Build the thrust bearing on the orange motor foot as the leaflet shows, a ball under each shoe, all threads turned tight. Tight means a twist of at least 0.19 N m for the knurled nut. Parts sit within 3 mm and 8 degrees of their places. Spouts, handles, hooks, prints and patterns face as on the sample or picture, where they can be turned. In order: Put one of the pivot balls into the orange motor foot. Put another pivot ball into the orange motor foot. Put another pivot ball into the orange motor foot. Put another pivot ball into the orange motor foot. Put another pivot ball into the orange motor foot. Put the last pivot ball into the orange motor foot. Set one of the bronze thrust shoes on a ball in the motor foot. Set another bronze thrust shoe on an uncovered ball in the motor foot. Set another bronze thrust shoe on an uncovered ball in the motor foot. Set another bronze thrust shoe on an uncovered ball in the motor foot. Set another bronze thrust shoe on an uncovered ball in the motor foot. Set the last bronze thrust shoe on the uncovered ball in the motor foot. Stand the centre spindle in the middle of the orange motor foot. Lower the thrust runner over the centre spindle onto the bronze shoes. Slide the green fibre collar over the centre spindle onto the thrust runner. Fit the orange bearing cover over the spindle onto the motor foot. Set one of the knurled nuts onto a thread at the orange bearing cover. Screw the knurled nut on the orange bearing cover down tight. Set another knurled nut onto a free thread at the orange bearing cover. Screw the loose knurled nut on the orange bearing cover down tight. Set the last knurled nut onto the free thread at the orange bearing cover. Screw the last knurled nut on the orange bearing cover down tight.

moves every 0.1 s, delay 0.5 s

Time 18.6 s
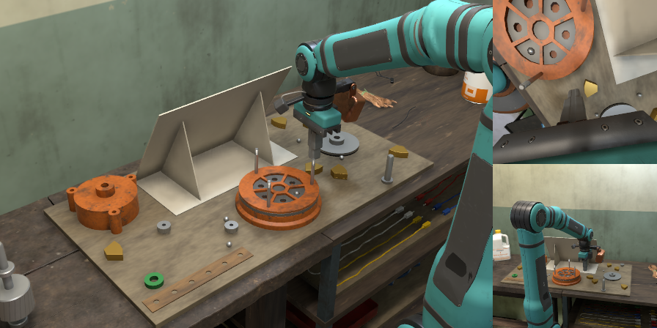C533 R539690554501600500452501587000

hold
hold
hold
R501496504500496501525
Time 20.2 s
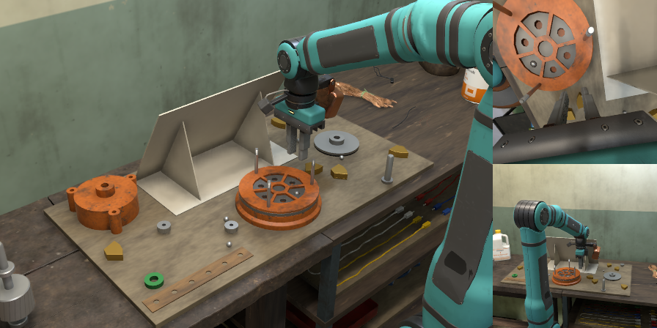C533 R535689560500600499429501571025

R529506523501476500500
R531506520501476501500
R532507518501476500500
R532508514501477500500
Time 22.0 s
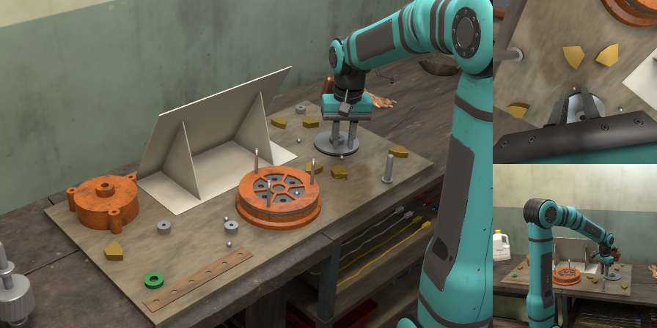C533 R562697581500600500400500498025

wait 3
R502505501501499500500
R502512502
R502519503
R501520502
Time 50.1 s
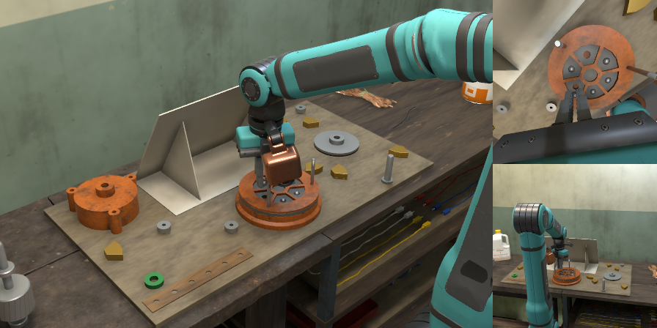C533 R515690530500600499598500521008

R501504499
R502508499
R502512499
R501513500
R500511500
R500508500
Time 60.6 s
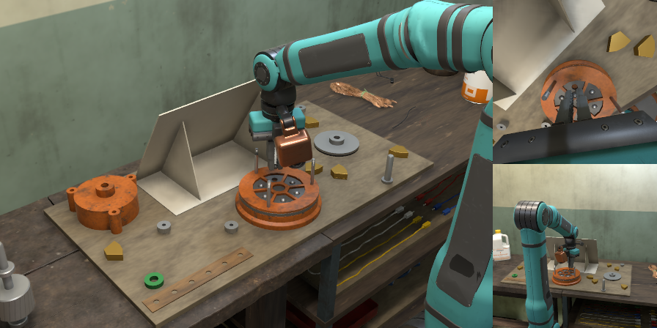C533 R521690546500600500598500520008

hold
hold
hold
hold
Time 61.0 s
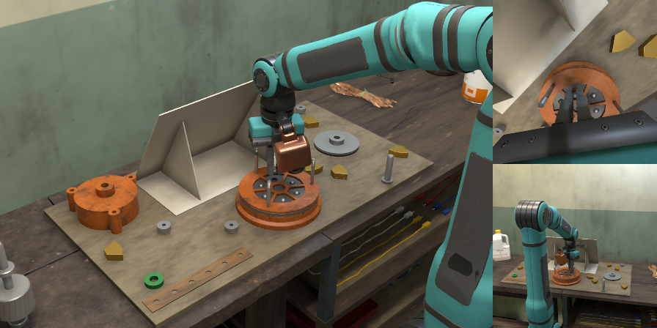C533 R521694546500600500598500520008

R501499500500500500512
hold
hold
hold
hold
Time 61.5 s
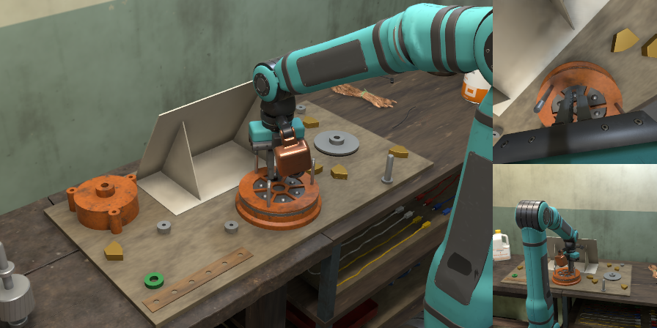C533 R521696546500600500598500520008

R500499499
hold
hold
R502494499500503500526
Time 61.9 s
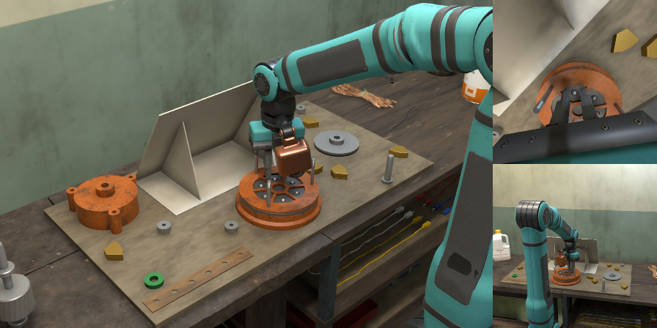C533 R521696546500600499598500520020

R504489499499507500500
R510487499498513500500
R516489499498518500500
R520493502497522500500
R521496506497523500500
R520498510497524500500
R519499513497523500500
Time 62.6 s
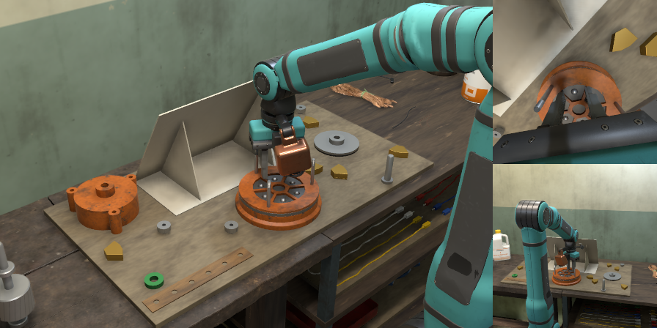C533 R521694546500600499599501516046

R519499515497523500500
R518499516497523500500
R518499516497524501500
R518499516497524501500
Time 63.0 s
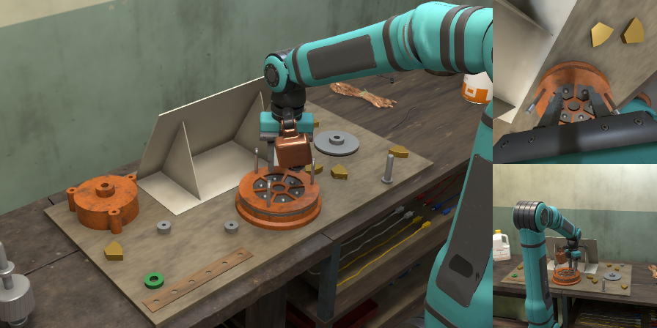C533 R527692547499600496600501492046

R518498516498524501500
R518499516498523501500
R517499516498523502500
R516499517498523502500
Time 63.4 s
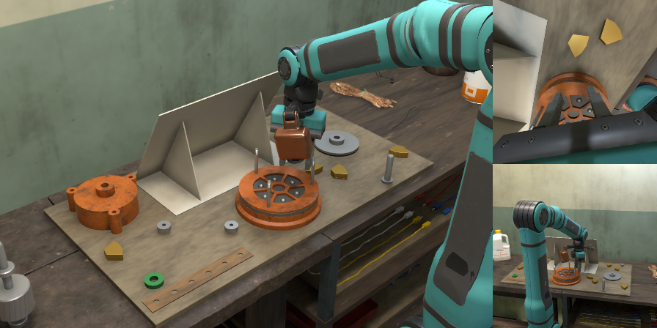C533 R533692553497600493594500466046

R513500518498523502500
R510501520498523502500
R505506519498523502500
R502509517499522502500
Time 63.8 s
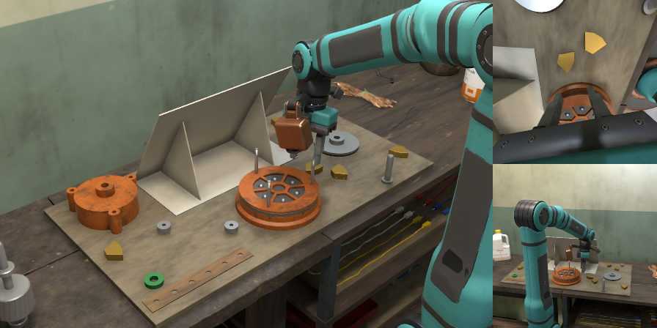C533 R539692558493599491581500441046

R499511511499518502500
R499510506500514501500
R499506502500508501500
R500502500
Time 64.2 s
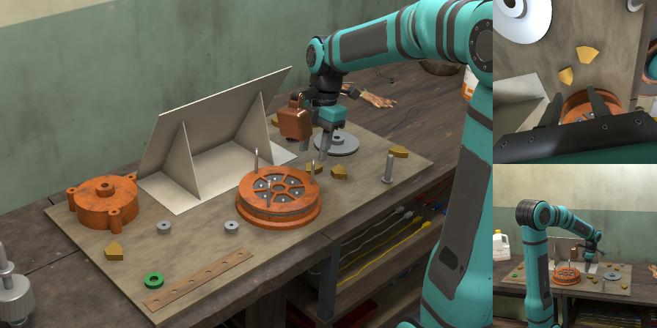C533 R543692564489599490563500422046

hold
hold
hold
R500506499
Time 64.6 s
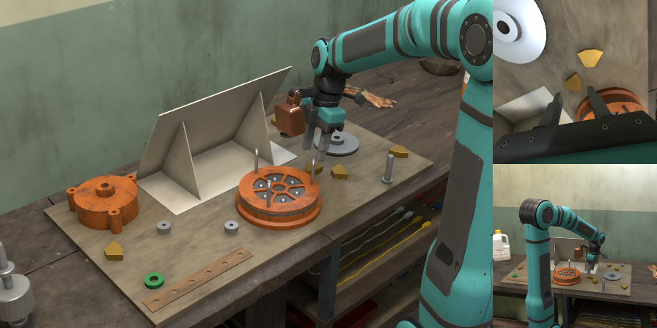C533 R543696568485598492545500411046

R500513499
R501519499
R501521500
R501517500
R500512500
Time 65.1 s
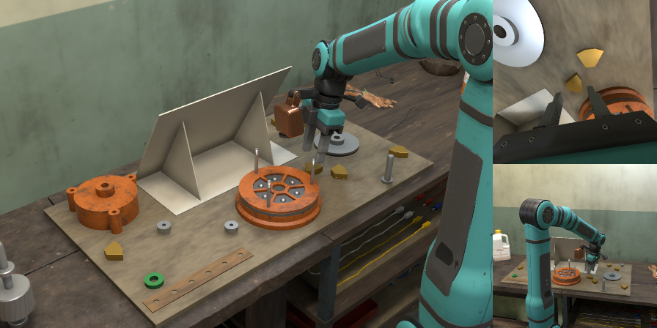C533 R543696569484598492544500410046

R500506499
hold
hold
hold
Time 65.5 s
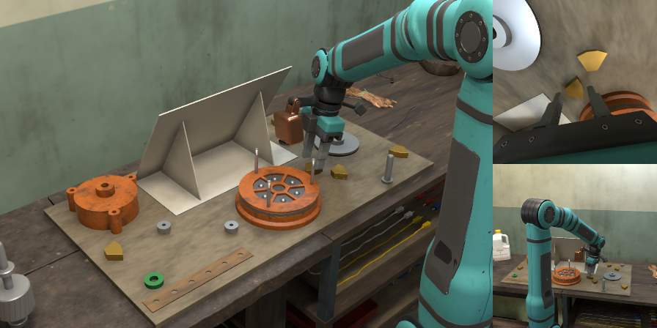C533 R543702569484598492544500410046

R500499499500500500460
R500499499500500500460
R500499499500500500464
hold
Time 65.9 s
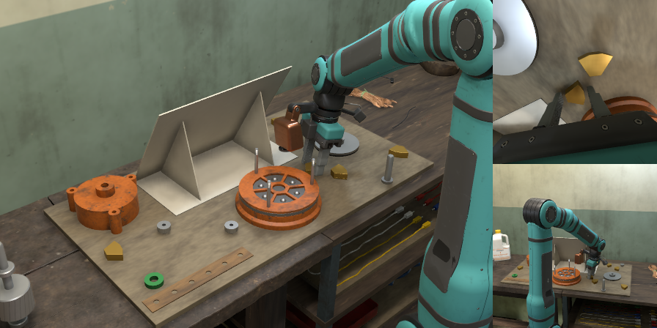C533 R543705569484598492544500410046

R500497499
R501487499
R501473499
R503454495
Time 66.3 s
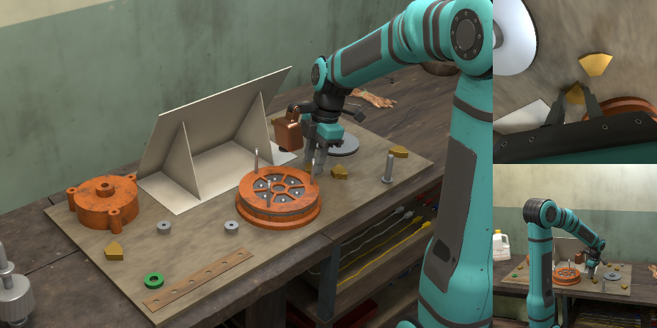C533 R543705569484598492544500410032

R505441490
R508437482500503500500
R510442476500507500500
R509455474500514500500
R508467474500520500500
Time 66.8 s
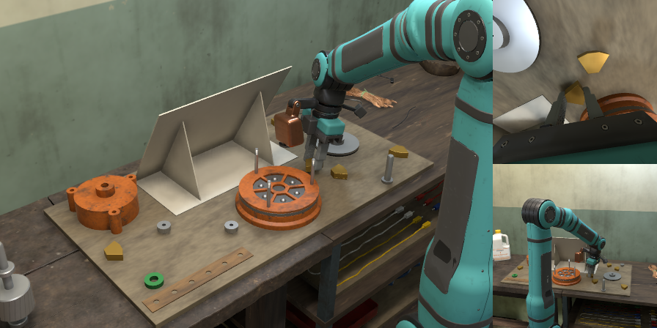C533 R544698568484598492544500410032

R506477474500523500500
R504483473500525500500
R502486472500525500500
R499488471500525500500
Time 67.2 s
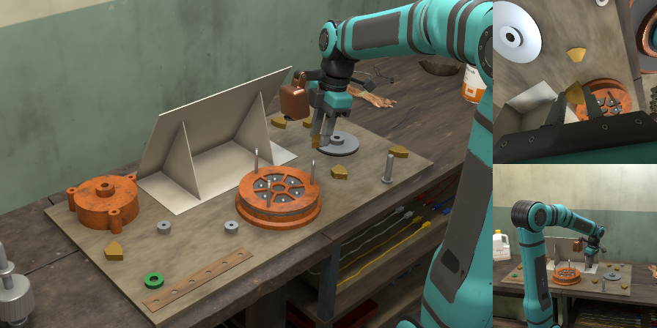C533 R546679562484598493538500407032

R497490471500525501500
R494493470500525501500
R491494471501525501500
R488496472501525500500
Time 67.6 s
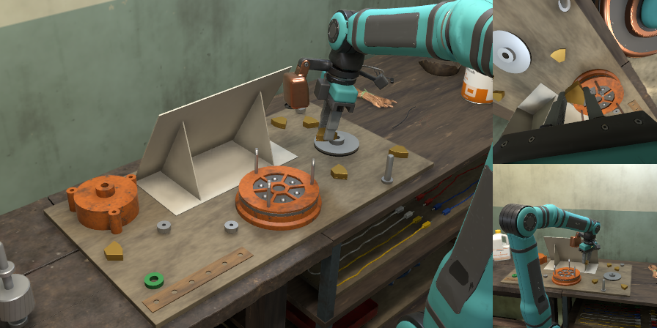C533 R548673553483598498511500401032

R485497474500525500500
R482498476500525500500
R479500478500525501500
R476501481500525501500
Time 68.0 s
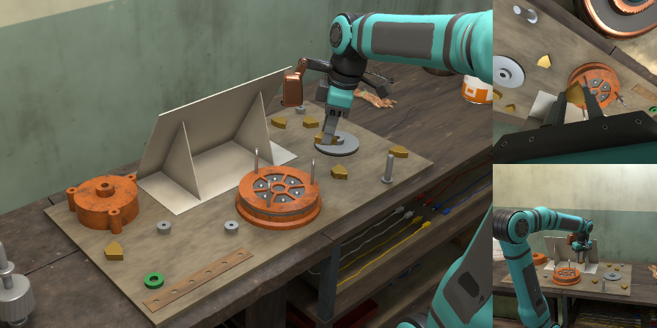C533 R546671544483598503482500402032

R475502483500525501500
R472504486500525500500
R464509489500522500500
R456516491500518500500
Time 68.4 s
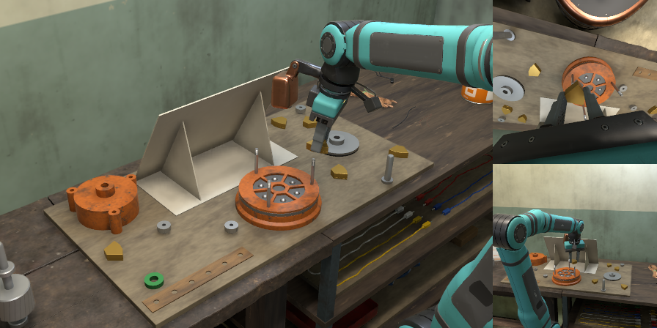C533 R541671536485598508455501411032

R453529495
R456539499500505501500
R470541501
R483534501
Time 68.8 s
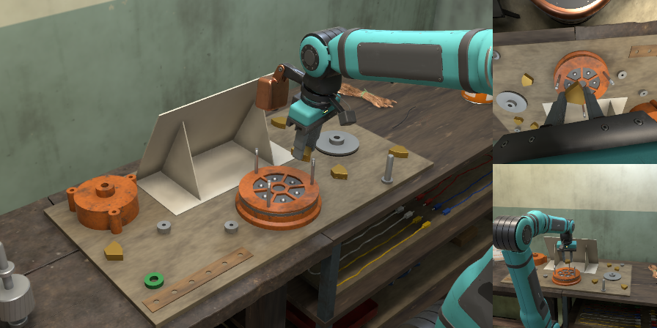C533 R532672531488598513432501427032

R494521500
hold
hold
hold
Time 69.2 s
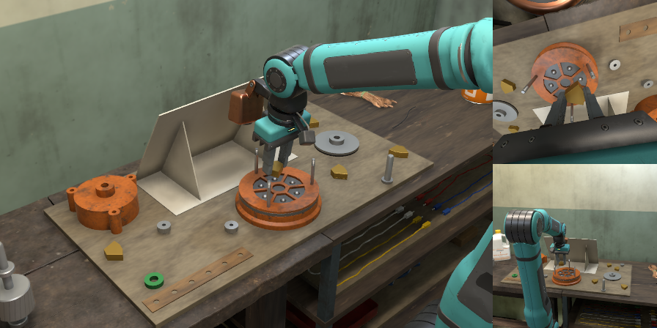C533 R517684530489598514425501434032

hold
R501502499
R502505498499500500500
R502509498
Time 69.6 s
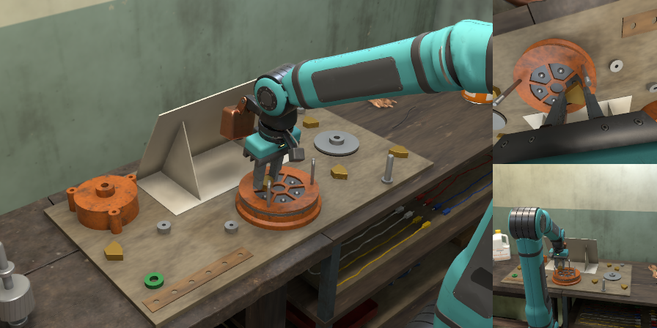C533 R515689530488598514425500434032

R501510498
R500510499
R500508499
R501506500
R501504500
hold
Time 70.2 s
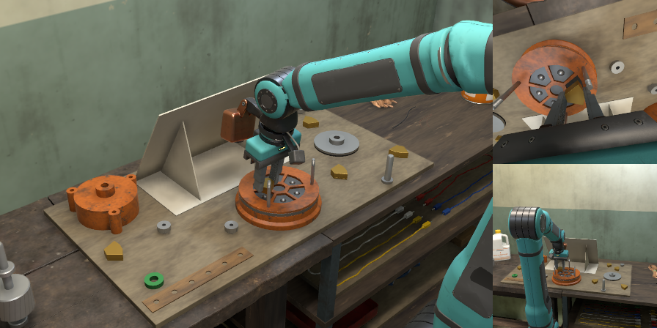C533 R516691530488599513425500434032

hold
hold
hold
R500499499500500500510
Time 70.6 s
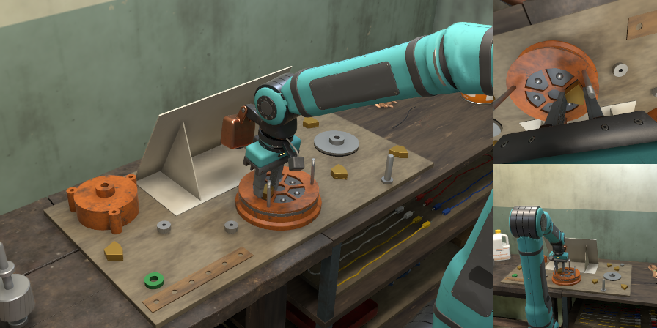C533 R515695530489599513425500434032

R500499499500500500508
hold
hold
hold
hold
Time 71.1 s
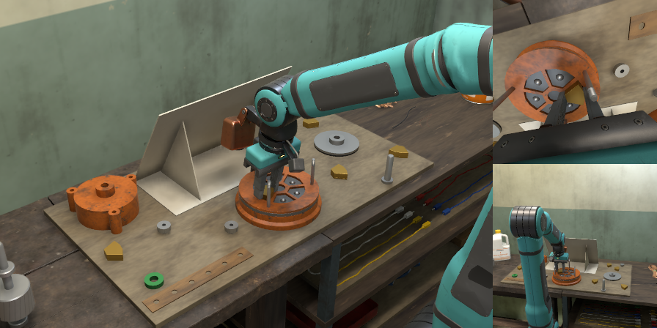C533 R515695530488599513425500434041

R501488498501500500506
R500476495
R498460483502500500500
R495451471503500500500
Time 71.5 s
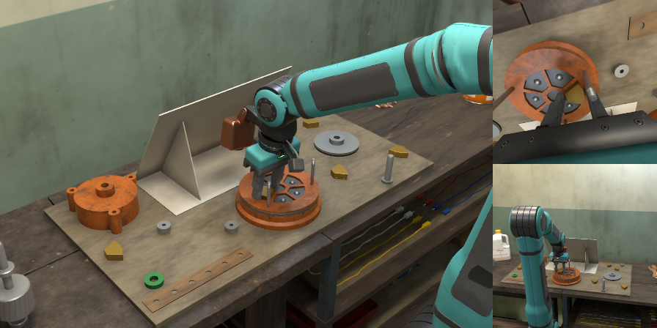C533 R515695530489599513425500434040

R488448462
R480451458503499500500
R466459460502497501500
R453468463502496501500
R443476468500495502500
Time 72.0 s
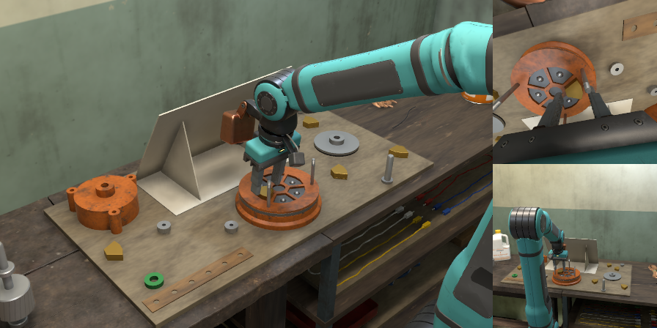C533 R515687527489598514425501434046

R437484472499495503500
R434490473498496503500
R434495472498498503500
R436504471496502501500
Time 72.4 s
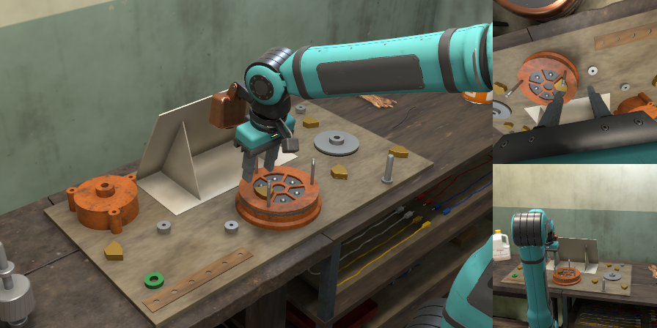C533 R508672514488598518426503433046

R439515472495507499500
R442528477494510497500
R445537483493511495500
R447543489493511495500
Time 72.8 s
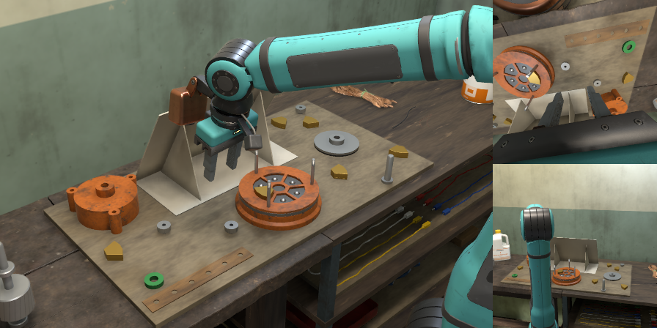C533 R488666505485597517430501429046

R450546492492511494500
R451547494493510494500
R455546496493509495500
R463538497494508496500
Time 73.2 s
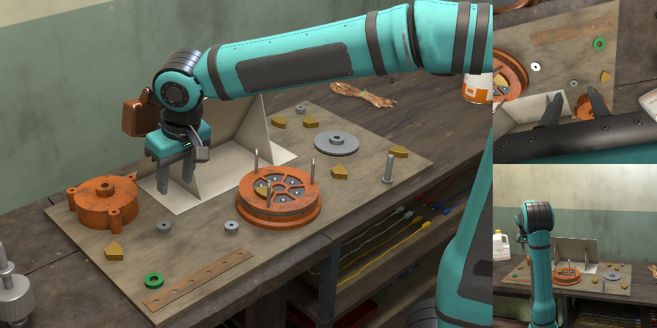C533 R468671496488598513425499434046

R474527498495506497500
R486514499
hold
R499501500
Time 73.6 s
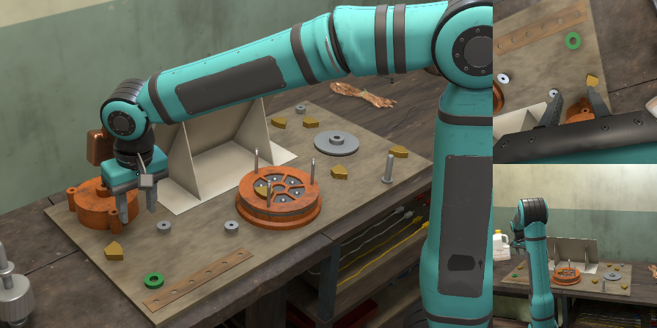C533 R450687493497600506417500444046

hold
hold
hold
R501498500
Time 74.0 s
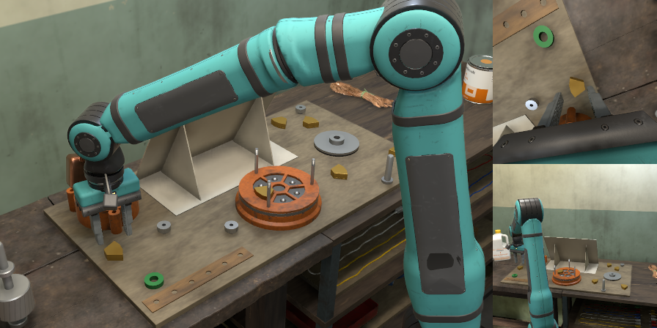C533 R442696492501600501414501450046

R502498500
hold
R502498500
hold
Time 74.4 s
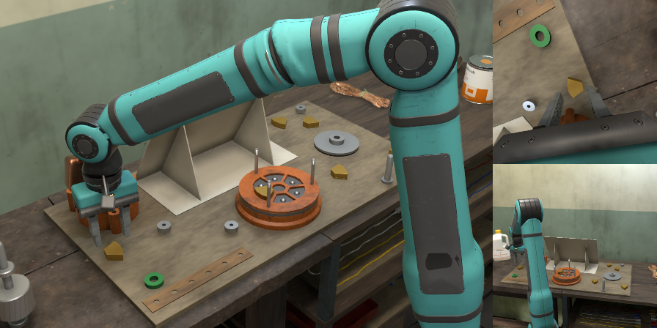C533 R442696492500600501414501450046

hold
R501505500
R500512500
R500519500
R500520499500500501500
R501516499
R502511499
R501505500
hold
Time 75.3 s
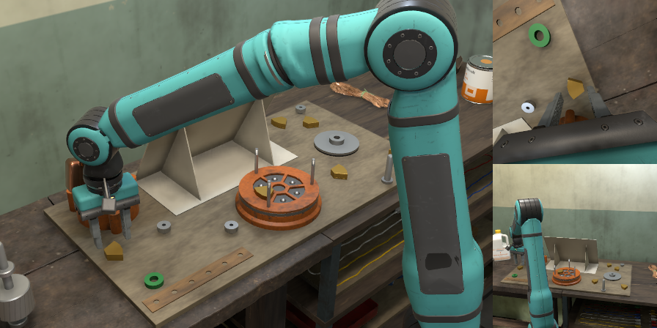C533 R441700492501600501414501450046

hold
R501499500
hold
hold
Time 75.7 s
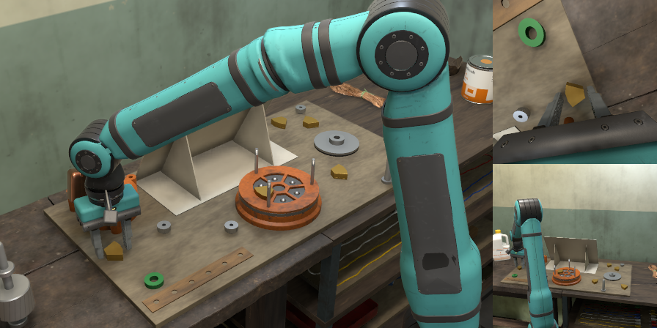C533 R441705492500600501414500450046

R501499500500500500460
R501498500500500500460
R501498500500500500460
R501498500500500500490
R502493499500501500490
R505483497500502500490
R515474489500504500500
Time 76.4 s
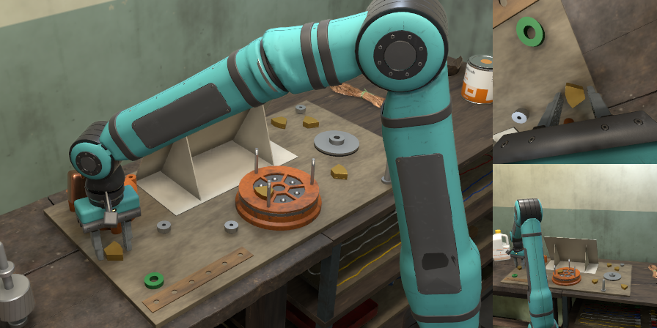C533 R441705492500600501414500450033

R531470477500508500500
R548473469500511500500
R560479468500513500500
R566484474500514500500
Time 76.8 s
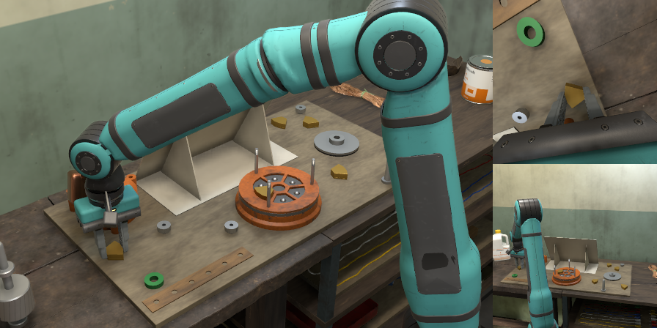C533 R442704492500600500413500450032

R569488482499514500500
R571490490499514500500
R572491498499514500500
R573492506500514499500
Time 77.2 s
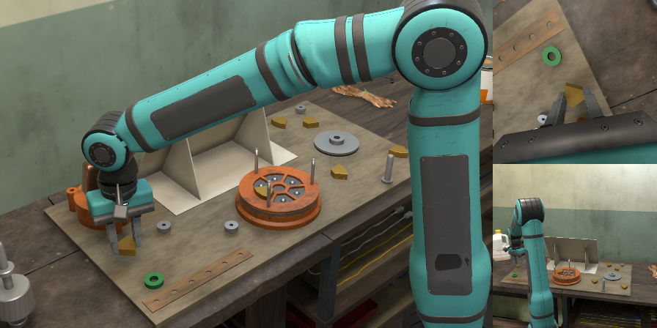C533 R454695484500600501408500460032

R572493513500514499500
R570494520500514499500
R568494526500514500500
R565495532500514499500
